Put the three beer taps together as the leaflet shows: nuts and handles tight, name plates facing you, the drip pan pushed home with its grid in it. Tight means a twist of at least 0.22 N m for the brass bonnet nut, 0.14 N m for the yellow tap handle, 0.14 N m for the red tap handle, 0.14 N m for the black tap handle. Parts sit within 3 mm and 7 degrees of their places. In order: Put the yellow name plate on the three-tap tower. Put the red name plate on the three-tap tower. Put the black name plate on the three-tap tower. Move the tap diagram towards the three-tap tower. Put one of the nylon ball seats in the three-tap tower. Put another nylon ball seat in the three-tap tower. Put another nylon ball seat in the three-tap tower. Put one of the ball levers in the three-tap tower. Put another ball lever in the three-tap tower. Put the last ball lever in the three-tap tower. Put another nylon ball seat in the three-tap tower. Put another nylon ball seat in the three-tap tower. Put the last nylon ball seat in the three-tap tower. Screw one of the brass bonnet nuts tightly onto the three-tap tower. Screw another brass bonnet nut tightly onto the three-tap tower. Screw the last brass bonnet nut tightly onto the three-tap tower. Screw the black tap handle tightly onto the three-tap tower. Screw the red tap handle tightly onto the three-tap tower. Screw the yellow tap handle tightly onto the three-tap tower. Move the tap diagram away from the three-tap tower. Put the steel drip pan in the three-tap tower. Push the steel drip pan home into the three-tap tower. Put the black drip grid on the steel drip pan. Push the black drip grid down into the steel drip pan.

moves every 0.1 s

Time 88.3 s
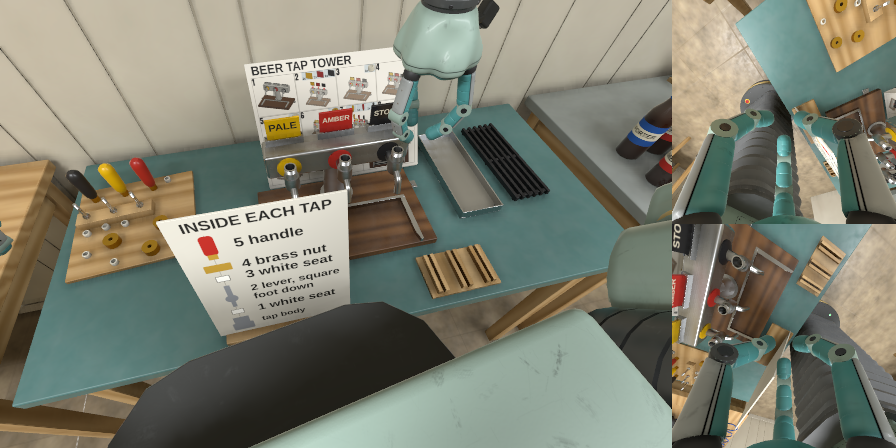C554 R528570341500600500522500402023t500480647i517510647m483510646e595524330 L407570294500600500475500597028t500522646i519489647m481489647e363535244 E479554

B499507471
B499509461
B498511452
B498513443
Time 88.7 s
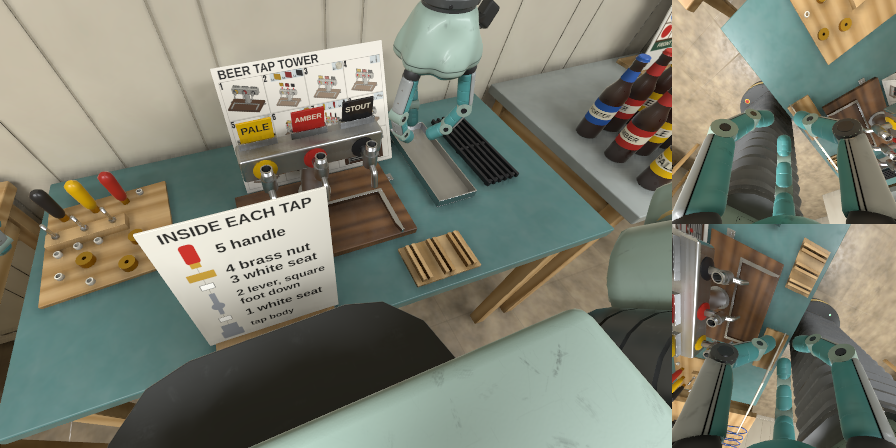C554 R528570341500600500522500402023t500480647i517510647m483510646e594524331 L407570294500600500475500597028t500522646i519489647m481489647e363535242 E479554

B498514435
B498516429
L500499499 B498517424
B498518420
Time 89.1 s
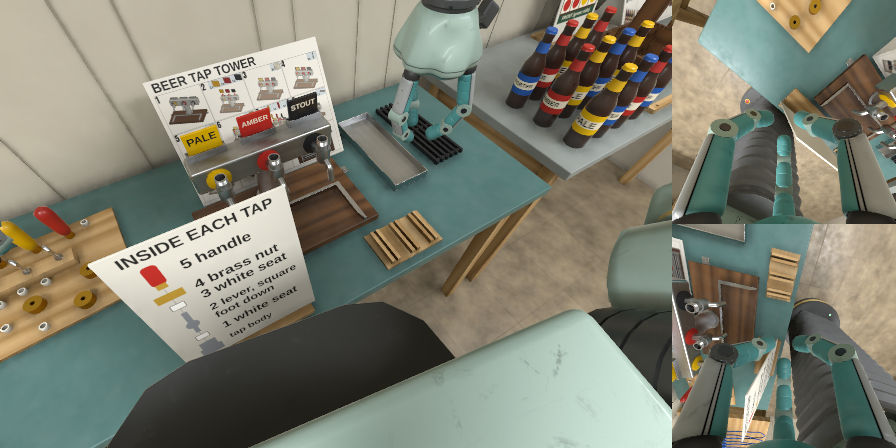C554 R528570341500600500522500402023t500480647i517510647m483510646e595524329 L407570294500600500475500597028t500522646i519489647m481489647e363535244 E479554

B498519416
B498519414
B498519414
B498519416
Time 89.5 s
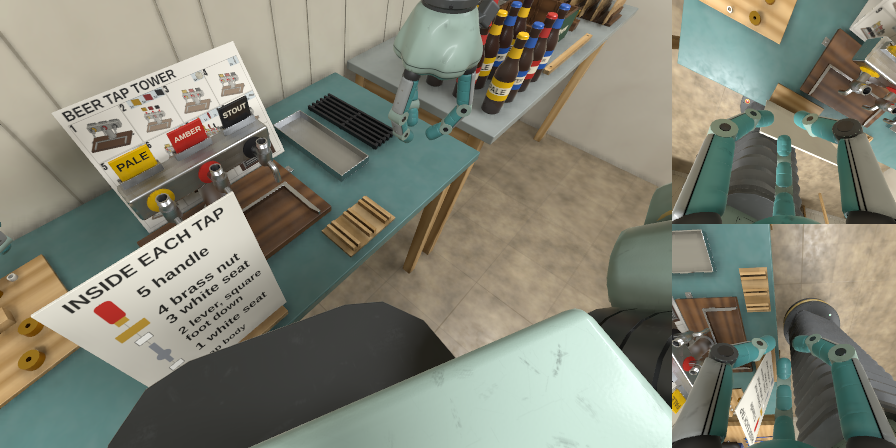C554 R528570341500600500522500402023t500480647i517510647m483510646e596524329 L407570294500600500475500597028t500522646i519489647m481489647e363535245 E479554

B498519418
B498518421
B498516426
B498515432
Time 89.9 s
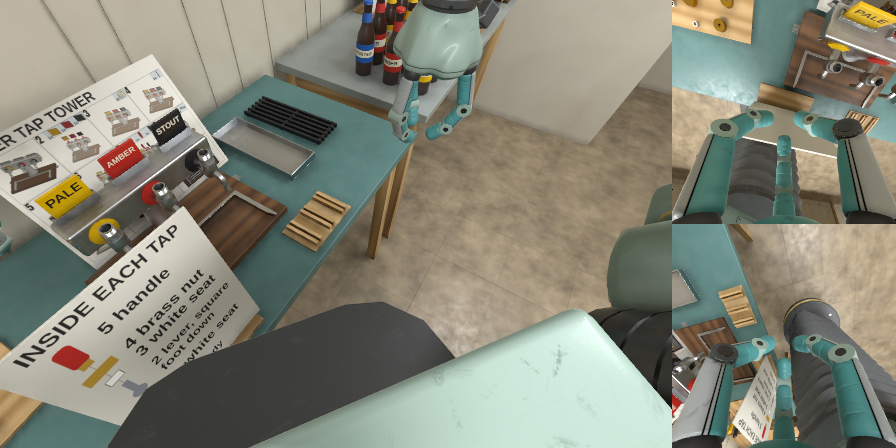C554 R528570341500600500522500402023t500480647i517510647m483510646e596524329 L407570294500600500475500597028t500522646i519489647m481489647e363535245 E479554

B498514439
B498512446
B499510455
B499508465
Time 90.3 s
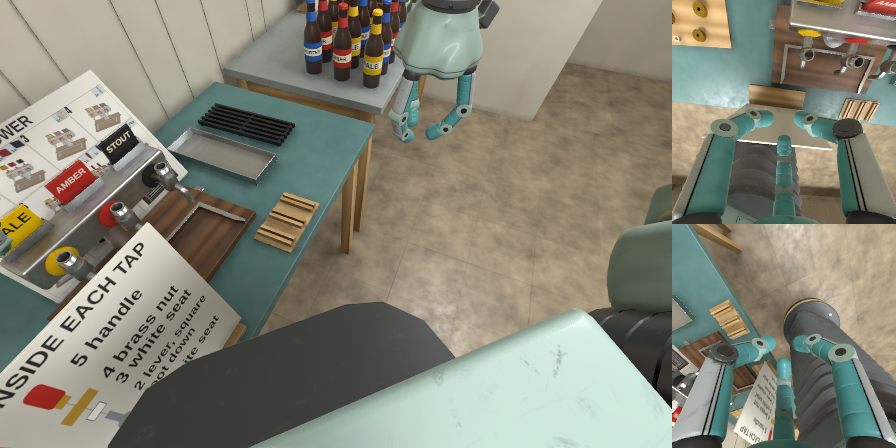C554 R528570341500600500522500402023t500480647i517510647m483510646e596524329 L407570294500600500475500597028t500522646i519489647m481489647e363535245 E479554

B499506475
B499503485
hold
hold
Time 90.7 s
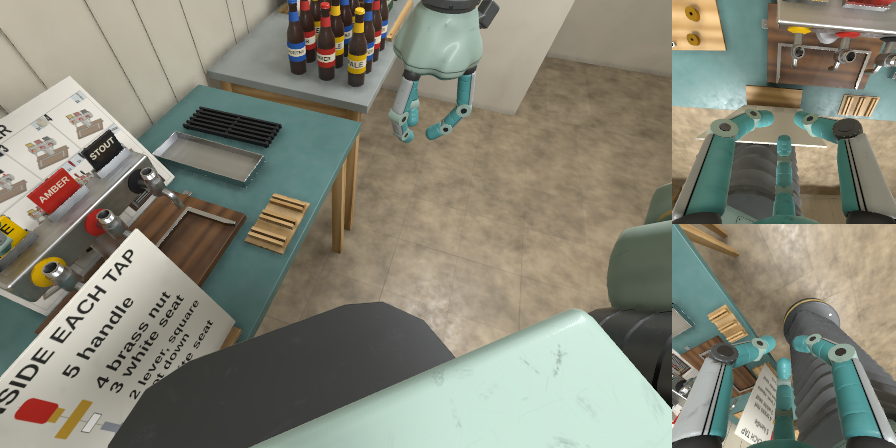C554 R528570341500600500522500402023t500480647i517510647m483510646e596524329 L407570294500600500475500597028t500522646i519489647m481489647e363535245 E479554

hold
hold
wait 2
E510499
E532497
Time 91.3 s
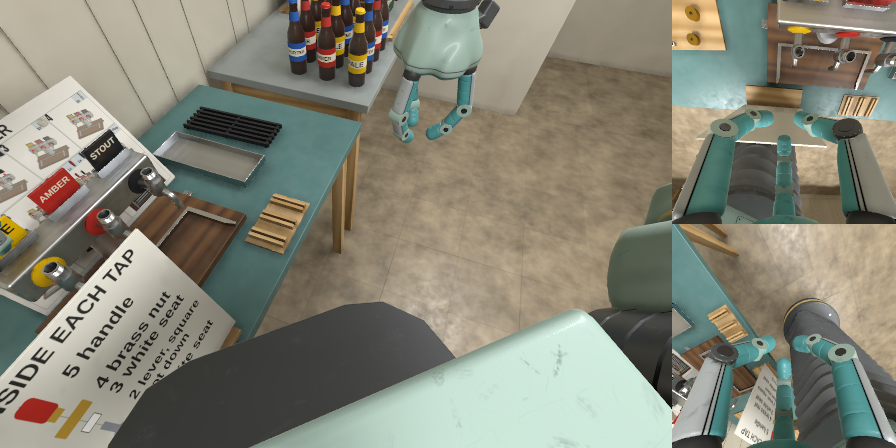C554 R528570340500600500522500402023t500480647i517510647m483510646e596524328 L407570294500600500476500597028t500522646i519489647m481489647e363535245 E480554

E562493
E594489
E623485
E646483
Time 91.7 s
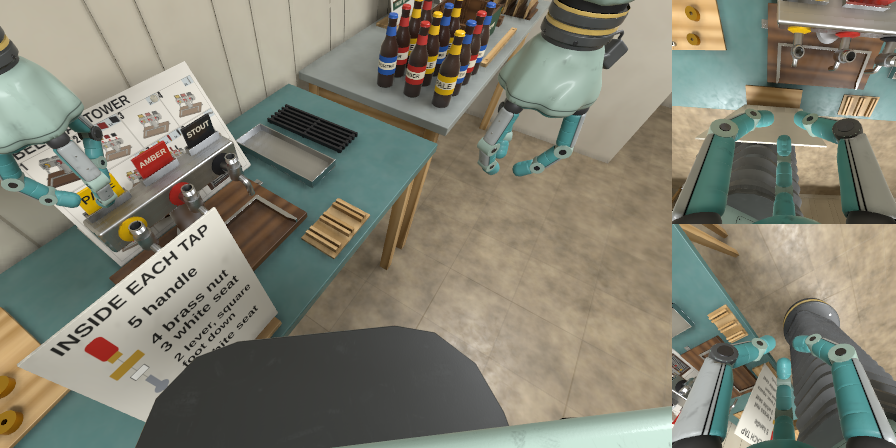C552 R562570326500600500490500401023t500480647i517510647m483510646e622525293 L432570320500600500508500600028t500522646i519489647m481489647e375536287 E498552

E660481
E666481
E662481
E649482
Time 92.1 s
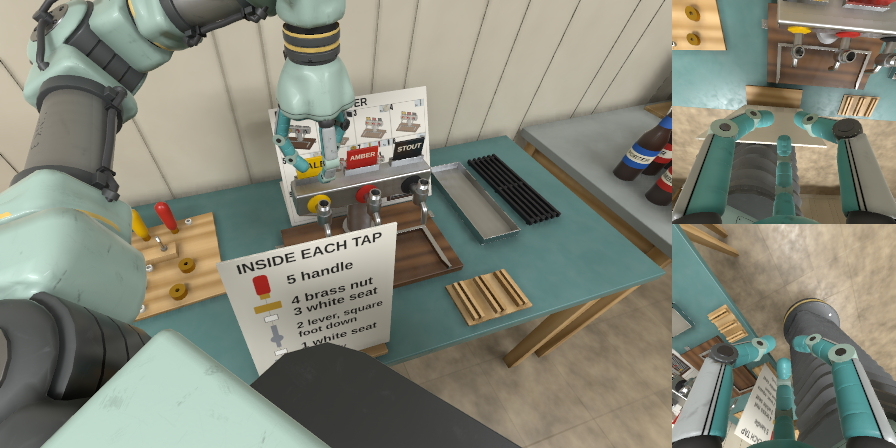C548 R607572266500600500430500429023t500480647i517510647m483510646e634526202 L503572342500600500568500573028t500522646i519489647m481489647e438537352 E537548

E627485
E599488
E565493
hold
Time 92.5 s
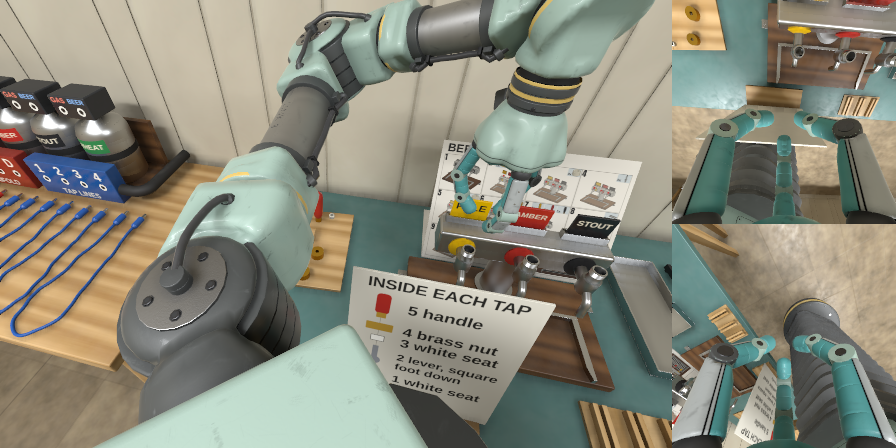C544 R612573212500600500405500468023t500480647i517510647m483510646e607528144 L554573328500600500594500534028t500522646i519489647m481489647e500538367 E564544

hold
hold
hold
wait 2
L498499501
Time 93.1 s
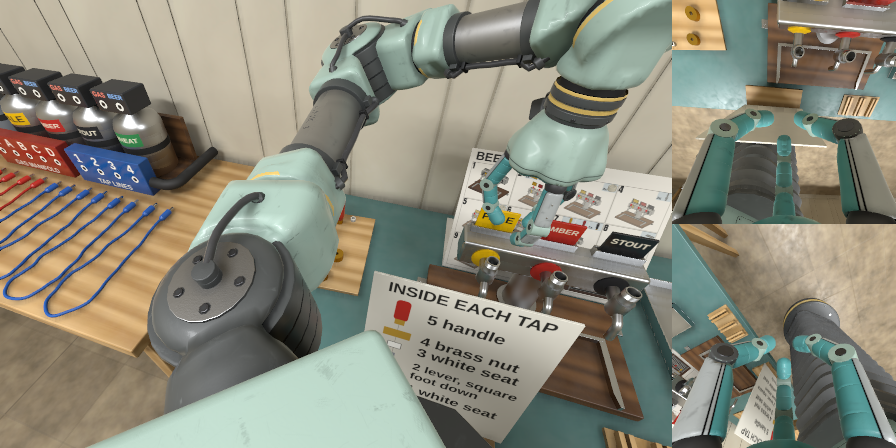C544 R611573207500600500404500473023t500480647i517510647m483510646e603528138 L559573325500600500596500529028t500522646i519489647m481489647e507539366 E567544

L493503511
L487508525
L480514540
L474519551500501500500
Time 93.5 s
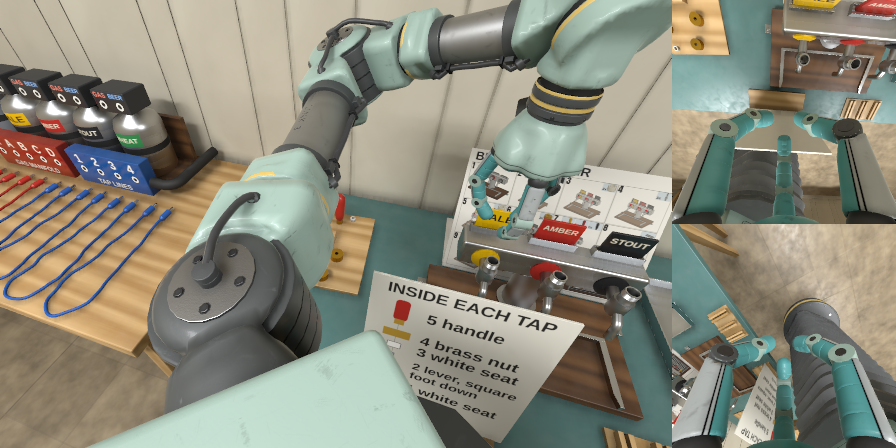C544 R611573207500600500404500473023t500480647i517510647m483510646e603528139 L556575331500600500596500529028t500522646i519489647m481489647e501540368 E567544

L471522558
L470524560
L470525560
L470526559501501500500
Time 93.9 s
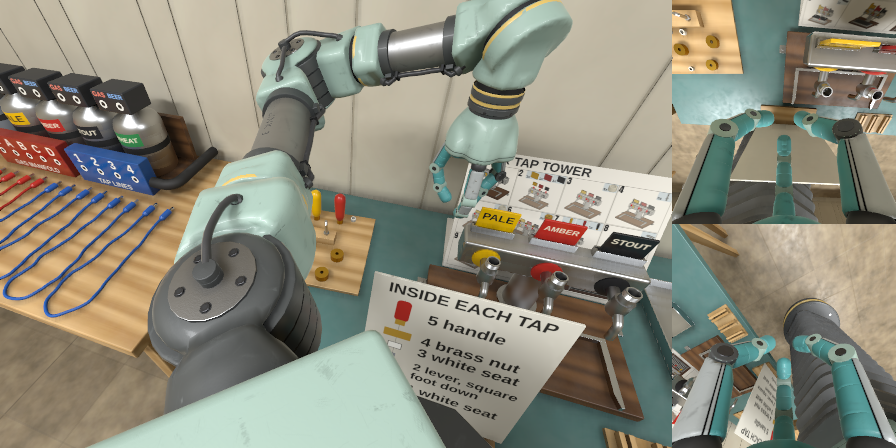C544 R611573207500600500404500473023t500480647i517510647m483510646e603528138 L547583349500600499596500528028t500522646i519489647m481489647e483544371 E567544

L470527559
L470528558501501500500
L471528558
L471530557500501500500
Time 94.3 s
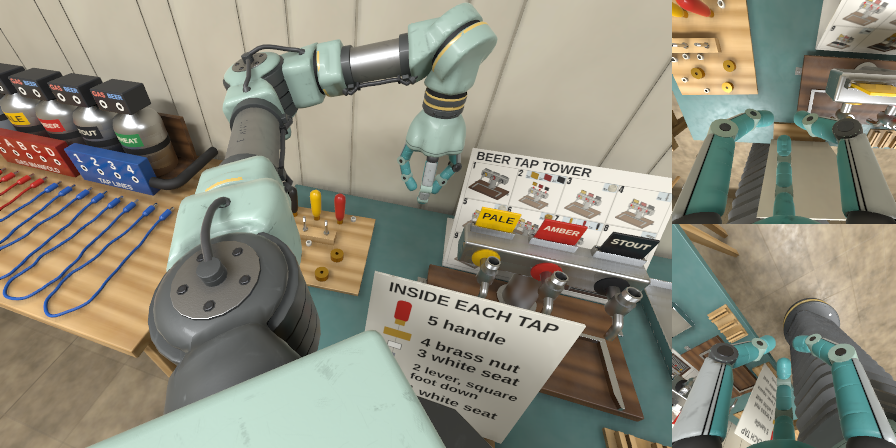C544 R611573207500600500404500473023t500480647i517510647m483510646e603528138 L538592368500600500596500527028t500522646i519489647m481489647e469549370 E567544

L471531557
L471532556
L472533556501501500500
L473534555
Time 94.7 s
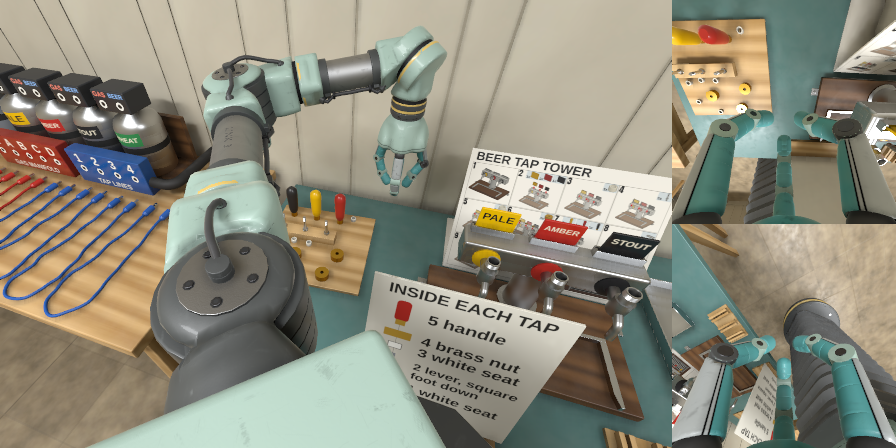C544 R612573207500600500404500473023t500480647i517510647m483510646e603528138 L530601384500600499596501527028t500522646i519489647m481489647e462552369 E567544

L473537554
L474539552501501500500
L475542550
L476544548501501499500
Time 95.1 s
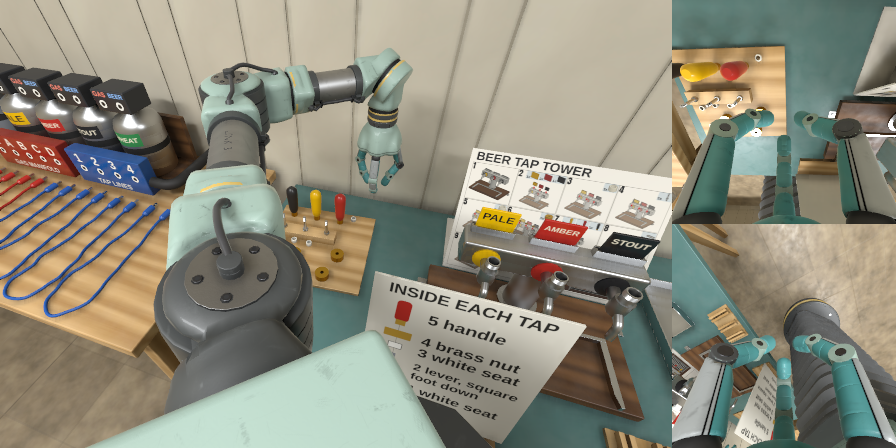C544 R612573207500600500404500473023t500480647i517510647m483510646e603528138 L522613401500600499597501526028t500522646i519489647m481489647e460554368 E567544

L477548544501501499500
L479552540
L483556532501501500500
L488557524
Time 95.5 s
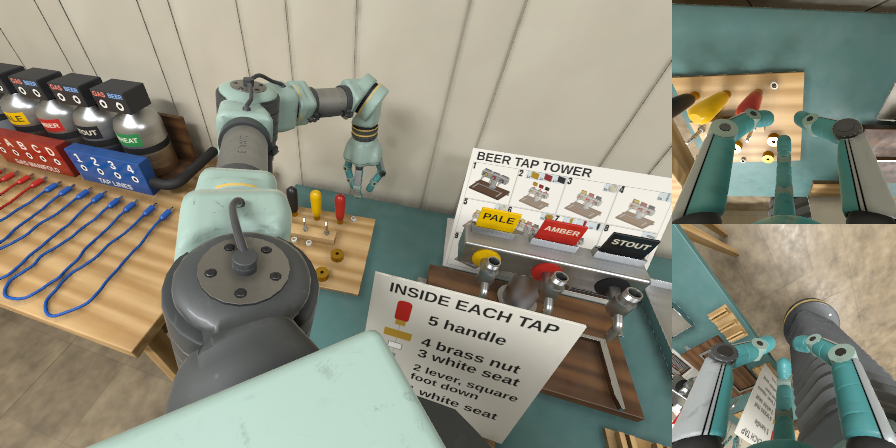C544 R612573207500600500404500473023t500480647i517510647m483510646e603528138 L515632417500600499597500525028t500522646i519489647m481489647e465558369 E567544

L492551514
L495541507
L498525502
hold
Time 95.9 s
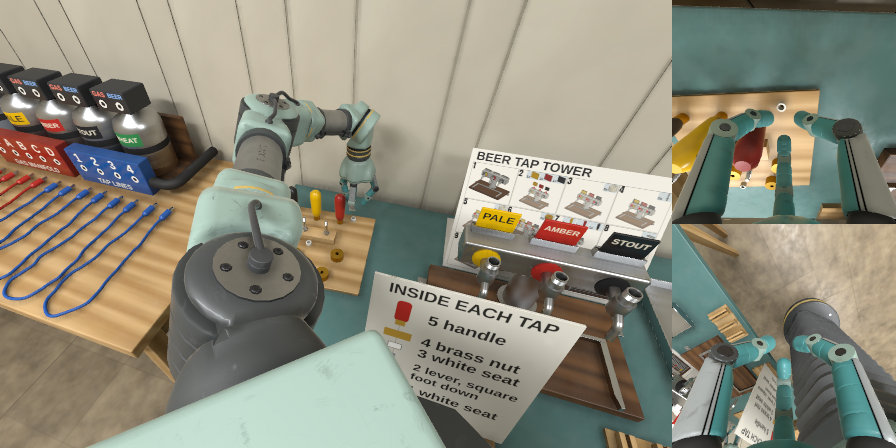C544 R612573207500600500404500473023t500480647i517510647m483510646e603528138 L512647421500600499597501524028t500522646i519489647m481489647e470563370 E567544

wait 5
L500498498
hold
L500497498
hold
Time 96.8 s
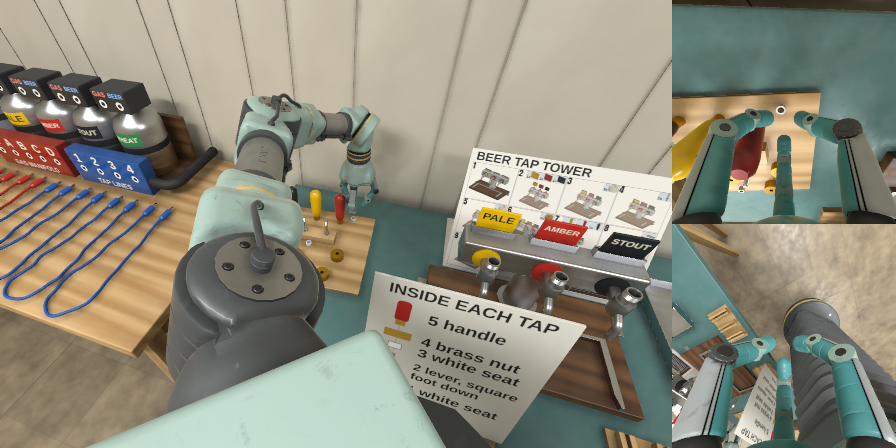C544 R612573207500600500404500473023t500480647i517510647m483510646e603528138 L513648421500600499597500524028t500522646i519489647m481489647e471564370 E567544

hold
hold
L498507499501504500500
L496516499501507500500
